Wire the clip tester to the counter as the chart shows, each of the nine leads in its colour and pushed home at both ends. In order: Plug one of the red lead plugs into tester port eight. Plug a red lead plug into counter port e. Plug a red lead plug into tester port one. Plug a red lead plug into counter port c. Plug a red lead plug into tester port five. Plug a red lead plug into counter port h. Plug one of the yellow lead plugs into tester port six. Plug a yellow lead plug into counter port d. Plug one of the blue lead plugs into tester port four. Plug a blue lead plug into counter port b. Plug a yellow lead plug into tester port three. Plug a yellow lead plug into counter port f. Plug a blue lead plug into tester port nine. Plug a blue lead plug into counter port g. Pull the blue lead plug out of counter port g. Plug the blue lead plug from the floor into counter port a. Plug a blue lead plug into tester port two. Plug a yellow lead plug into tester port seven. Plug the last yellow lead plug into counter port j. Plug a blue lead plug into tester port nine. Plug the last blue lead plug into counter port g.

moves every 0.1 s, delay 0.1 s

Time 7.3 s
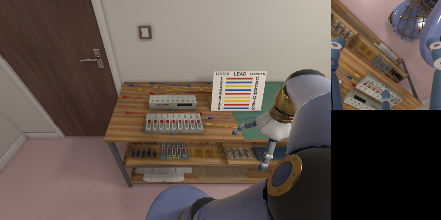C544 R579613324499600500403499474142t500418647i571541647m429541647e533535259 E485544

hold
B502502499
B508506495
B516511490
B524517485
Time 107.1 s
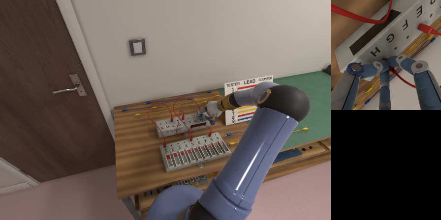C544 R551658405452579539448439560005t500497641i513505645m486506645e568560316 E485544

R500497500t500484504i507506501m493506501
R501495499t500484504m495505501
R503492497t500491503i502502501m499502501
R505489496
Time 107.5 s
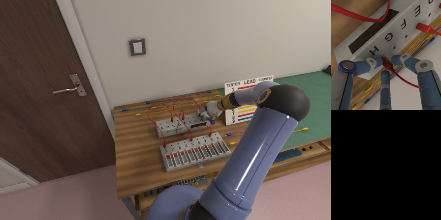C544 R552656405452579539448439560025t500482645i519510646m481510646e567559316 E485544

R504492497
hold
hold
hold
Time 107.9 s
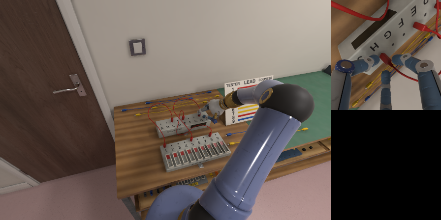C544 R553653404452579539448439560026t500479647i518510646m481511646e567558314 E485544

R506485495t500499500i501501500m499501500
R511469490
R510456490497504503500
R504450493493508506500
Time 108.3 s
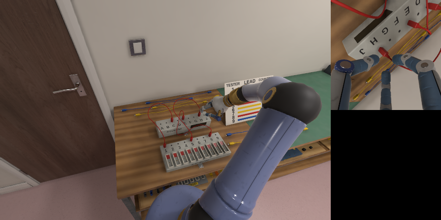C544 R556644402452579539449439561028t500478647i519511646m481511646e565554311 E485544

R495450498490511507500
R487454502488513509500
R478462506487515510500
R471470509486515510500
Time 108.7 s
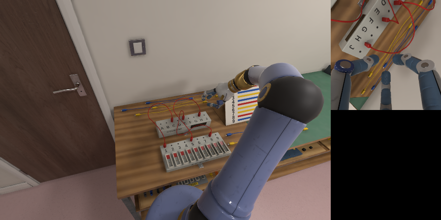C544 R553623401450579535469445577029t500478647i519511646m480512646e558548306 E485544

R466479510485516510500
R463487511484517511500
R462492511484518511500
R462496511484518510500
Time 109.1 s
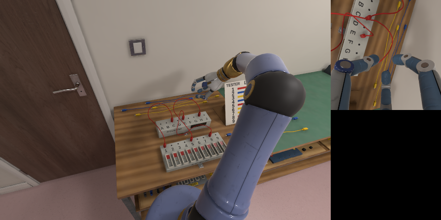C544 R537615405446579530497463593029t500478647i519511646m480512646e551547309 E485544

R463499510484518510500
R465502510484518510500
R465505510483518510500
R466508510483518509500
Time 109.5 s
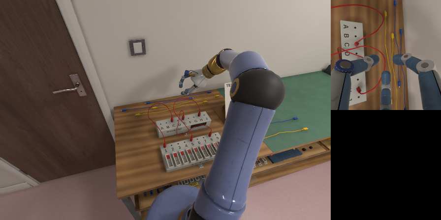C544 R521615409442577525527490596029t500478647i519511646m480512646e546549314 E485544

R467511509482518509500
R468513509482518509500
R468515509482517508500
R470518508482517508500
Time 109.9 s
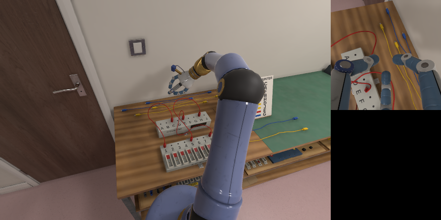C544 R506620413438576519551521583029t500478647i519511646m480512646e542552321 E485544

R471521508482518507500
R472524508482517507500
R472525508482517507500
R472527508481517506500
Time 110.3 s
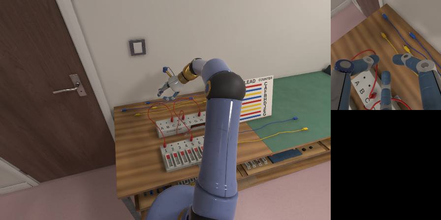C544 R493630417434574514566548558029t500478647i519511646m480512646e537558329 E485544

R471529508481516506500
R470531508482516506500
R468532509482516505500
R467534509483515504500
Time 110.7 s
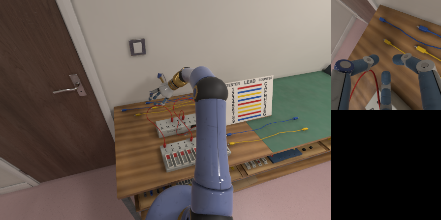C544 R480643420431571509571566524029t500478647i519511646m480512646e532567337 E485544

R468535508485512504500
R472534507489510503500
R477530505493507502500
R483524503497504501500
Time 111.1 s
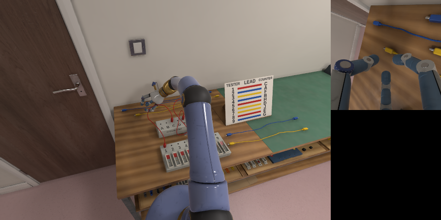C544 R466658423429570506570572497029t500478647i519511646m480512646e525580345 E485544

R492513501
R498503500
hold
hold
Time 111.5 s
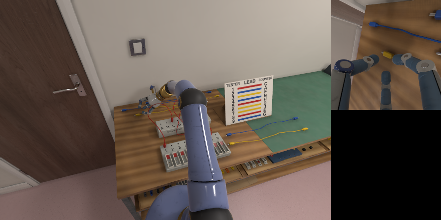C544 R463663424428569506569572494029t500478647i519511646m480512646e523585348 E485544

R490506500
R480513499500499500500
R479517499
R485517499
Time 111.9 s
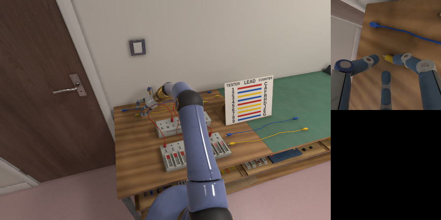C544 R457667423428570505569572495029t500478647i519511646m480512646e520587348 E485544

R492514499
R496511500
R499506500
R500502500
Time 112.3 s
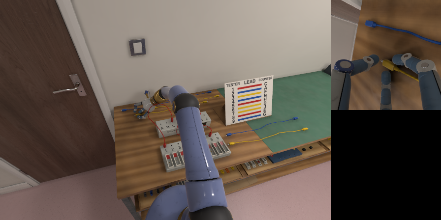C544 R454673423428569505569572495029t500478647i519511646m480512646e518591350 E485544

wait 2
Rt500503500i498499500m502499500
Rt500505500i496498500m504498500
Rt500505500
Rt500505500i496498500m504497500
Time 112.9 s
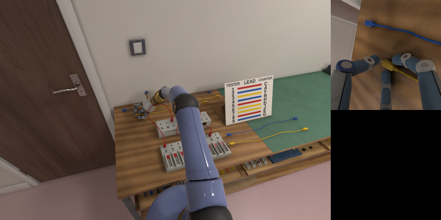C544 R454673423428569505569572495025t500480647i518510646m482511646e518592350 E485544

Rt500505500i496498500m504497500
Rt500505500i496498500m504497500
Rt500505500i496498500m504498500
Rt500502499i496498498m504498498
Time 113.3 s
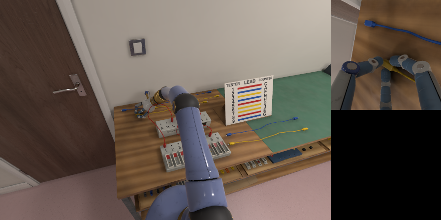C544 R454673423428569505569572495014t500487647i514508647m486508647e518592350 E485544

Rt500508495i487493492m513493492
Rt500515490i478488484m523488484
Rt500518488i473486480m528486479
Ri474488481
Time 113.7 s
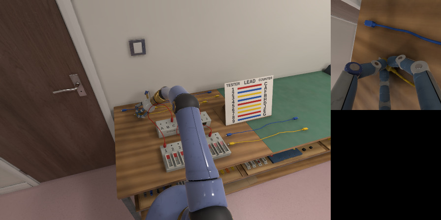C544 R454673423428569505569572495004t500495642i511504644m487503645e518592350 E485544

Rt500511493m528489480
Rm528489479
hold
Ri474489481
Rm529490479
R500498500
R500490500
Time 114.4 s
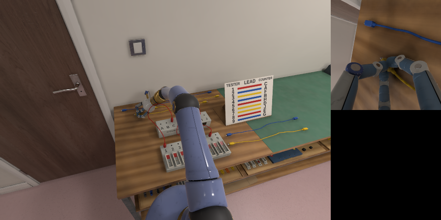C544 R454673423428569505569572495002t500497641i511503644m488503645e518592350 E485544

R502480499500499500500
R507469495503496497500
R514461492506493492500
R521458487508489488500t500510494i473490481
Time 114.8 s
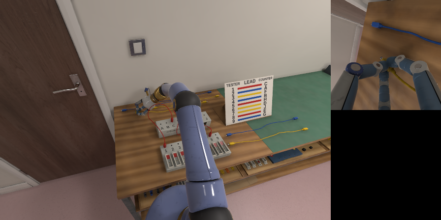C544 R456665422429571505571571498002t500497641i511503644m488503645e518586347 E485544

R526459484510486485500
R528462483510483484500t500509494m530491478
R527466483510480484500
R527469484510479484500
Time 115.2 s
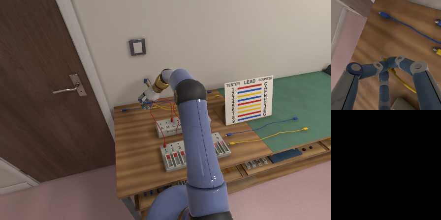C544 R466648416444583504581554522002t500497641i511504644m488503645e518569338 E485544

R526471484509478485500
R525471484508477486500
R525472485508476487500
R525473485508475488500t500512492i474488481m528488480
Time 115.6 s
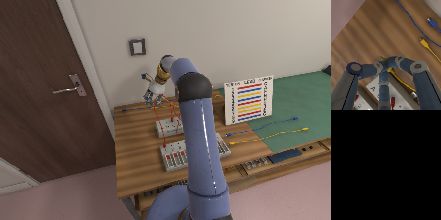C544 R479635409462592502578530555002t500497641i511504644m488503645e518559329 E485544

R525474485507474489500
R526476484506474491500
R527478484506473492500
R529481483506473493500
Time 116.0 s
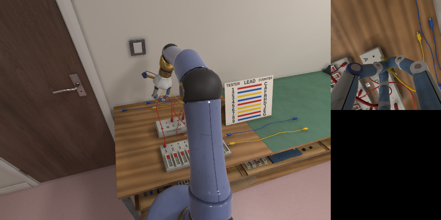C544 R490624402475597502554512583002t500497641i511503644m488502645e520552321 E485544

R530484482505473494500
R532486481505472496500
R533489481505472498500
R533492480506473499500
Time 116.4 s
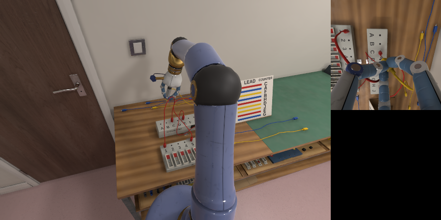C544 R504617395482598503517500599002t500497641i510503644m488502645e525545312 E485544

R534495480506473501500
R534498479506473502500
R535501480507474503500
R534505480508475505500
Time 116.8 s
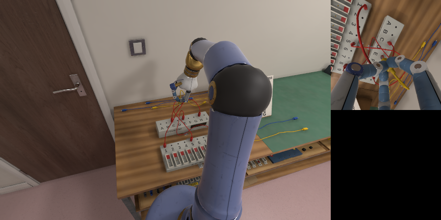C544 R518614386478597506476489596002t500497641i510503644m488502645e531540302 E485544

R535510480509475506500
R533517481509476507500
R530524482510476507500
R524532485511477508500
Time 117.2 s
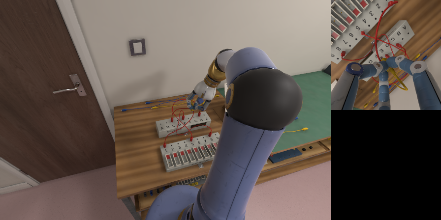C544 R533619378467594510445472579002t500497641i510503644m488502645e536538295 E485544

R520539488512479509500
R515545491512481509500
R512548493512482509500
R509547495511486508500
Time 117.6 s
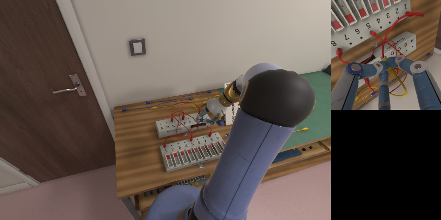C544 R542635372451586513429452551002t500497641i510503644m488502645e544541299 E485544

R508544496508491505500
R504536496504495502500
R501527498
R500514499
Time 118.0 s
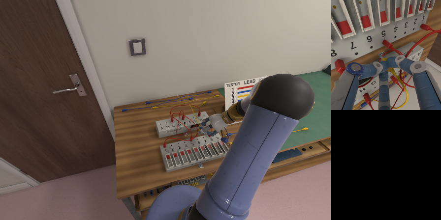C544 R545655371441579515427440533002t500497641i510503644m488502645e555548308 E485544

hold
R500500500
hold
hold
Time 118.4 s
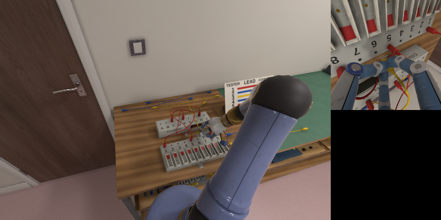C544 R545658371441580515427440533002t500497641i510503644m488502645e557550310 E485544

hold
hold
hold
hold
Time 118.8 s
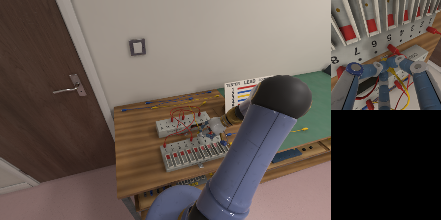C544 R545658371442580515427440533002t500497641i510503644m488502645e557550310 E485544

hold
hold
hold
R501505499501500498500
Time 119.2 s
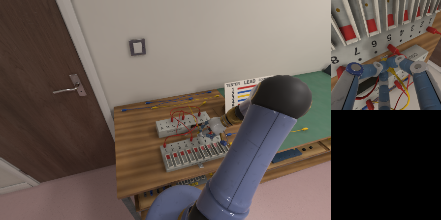C544 R545658371442580515427440533002t500497641i510503644m488502645e557550310 E485544

R501509499501500496500
R500509500501500497500
R500508500
R500507501500500499500
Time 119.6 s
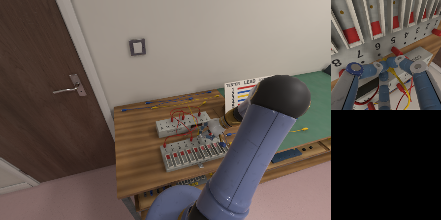C544 R545661370444582516425443533002t500497641i510503644m488502645e557550310 E485544

R499505502
R499504501
R499504500
R499503500
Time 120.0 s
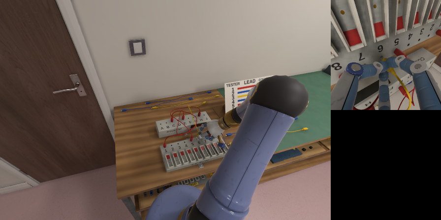C544 R545664371445582516424443533001t500497641i510504644m488502645e557551312 E485544

hold
hold
R499504500
R499507500
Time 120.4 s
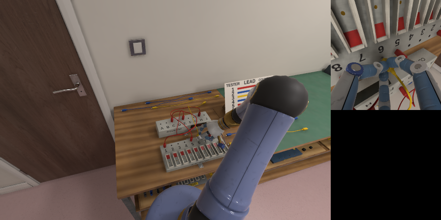C544 R545664371445582516424443533001t500498641i510504644m488502645e557551312 E485544

R499509500
R499510500
hold
hold
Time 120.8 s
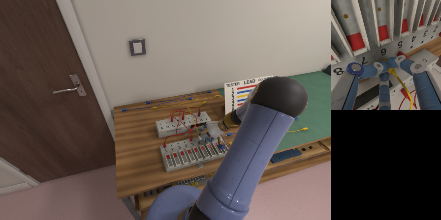C544 R545666371445582516425443533001t500499640i510504644m488503645e558552313 E485544

hold
R498503501t500505497i486493492m515493491
R498501501t500499500i499500500m501500500
R498501501i500501500m499501500
R498501501t500499500i501501500m499501500
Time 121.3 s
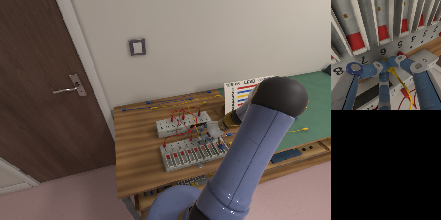C544 R545666371445582516424443533003t500497641i512504644m487503646e558552312 E485544

Rt500499500i501501500m499501500
R499499501t500498500i501502500m498501500
R500497500t500489503i505505501m496505500
R501495500t500483505i506507502m496505501
R504492499t500485505i505505502m498504501
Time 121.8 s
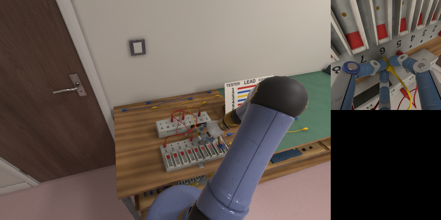C544 R545665371445582516424443533014t500490642i516508645m484507645e558552312 E485544

R506489498t500493503i501501501m499503501
R504492498
hold
hold
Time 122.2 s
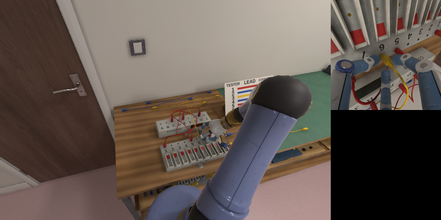C544 R547662370445582516424443533025t500479646i518510646m482510647e557550310 E485544

R507485499
R514468497501499499500
R515456499504497494500
R512452503506495487500
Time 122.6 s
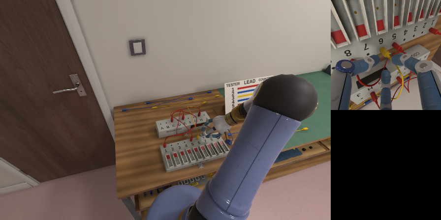C544 R551652369447583516423444531025t500479646i518510646m482510647e555547307 E485544

R507452506508492482500
R503453509510490480500
R500457512509490479500i500501500
R499461516508490478500
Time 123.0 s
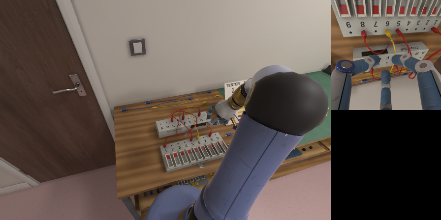C544 R554632373468592523408465514025t500479646i518510646m482510647e543539294 E485544

R498467522507490478500
R498472528507490478500
R498478535506489478500
R498484540505489477500
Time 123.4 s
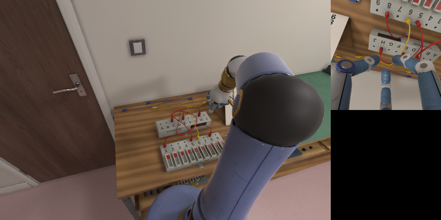C544 R554618383496595530400497497025t500479646i518511646m482510647e535536288 E485544

R498491545505490477500
R498496549504490477500
R498499551503491477500
R498502553502491477500
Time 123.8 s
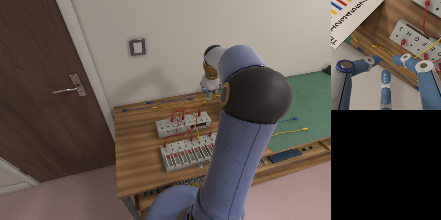C544 R554614403523590536406531483025t500479646i518511646m482510647e534539298 E485544

R498506554502492478500
R499512554501493480500
R499521550501494482500
R500531543500495483500
